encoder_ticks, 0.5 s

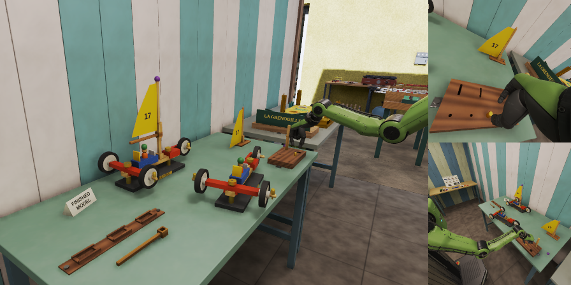R joints 36 14 66 -68 19, 672 -313 85, 0 0 -100, 92 -40 0, 16, tips 15 25 124, 15 69 125, 6 44 75, -10 40 67. Torso joints 690. Base. Camera 230 957 493, 56 -77 -31, -80 -60 3
2463,2205,2797,1277,2260,16,15,25,124,15,69,125,6,44,75,-10,40,67,690,0,0,2048

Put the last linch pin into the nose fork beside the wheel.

2451,2200,2732,1359,2256,17,15,24,124,15,69,125,6,44,74,-10,40,66,690,0,0,2048
